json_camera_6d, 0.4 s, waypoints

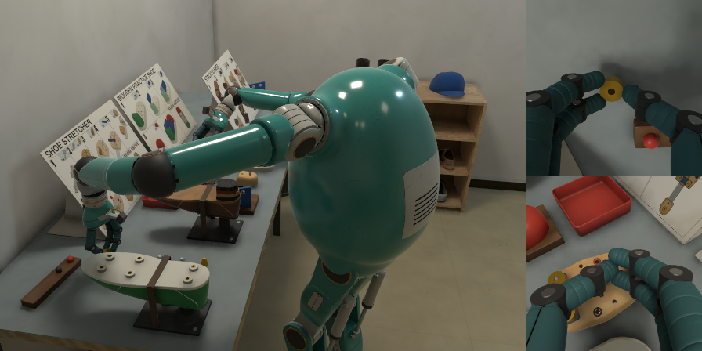R -223 -92 1707, -51 82 -24, -76 -30 58, 0, tips 0 -5 144, 12 3 146, -12 3 146. L -414 194 1296, 1 88 48, -42 44 -80, 14, tips 0 16 144, 12 -17 146, -12 -15 146. Base. Camera 834, 0 -88 -48
{"right": {"position": [-0.223, -0.092, 1.707], "rotation": [-0.402, -0.481, -0.779, -0.757, -0.303, 0.579], "gripper": 0.000, "thumb": [0.000, -0.005, 0.144], "index": [0.012, 0.003, 0.146], "middle": [-0.012, 0.003, 0.146]}, "left": {"position": [-0.414, 0.194, 1.296], "rotation": [0.908, 0.197, -0.371, -0.420, 0.438, -0.795], "gripper": 0.014, "thumb": [0.000, 0.016, 0.144], "index": [0.012, -0.017, 0.146], "middle": [-0.012, -0.015, 0.146]}, "base": [0.000, 0.000, 0.000]}

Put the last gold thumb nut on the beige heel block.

{"right": {"position": [-0.223, -0.092, 1.707], "rotation": [-0.402, -0.481, -0.779, -0.757, -0.303, 0.579], "gripper": 0.000, "thumb": [0.000, -0.004, 0.143], "index": [0.012, 0.002, 0.146], "middle": [-0.012, 0.003, 0.146]}, "left": {"position": [-0.399, 0.108, 1.269], "rotation": [0.873, 0.232, -0.429, -0.488, 0.421, -0.765], "gripper": 0.000, "thumb": [0.000, 0.013, 0.143], "index": [0.012, -0.013, 0.145], "middle": [-0.012, -0.014, 0.146]}, "base": [0.000, 0.000, 0.000]}
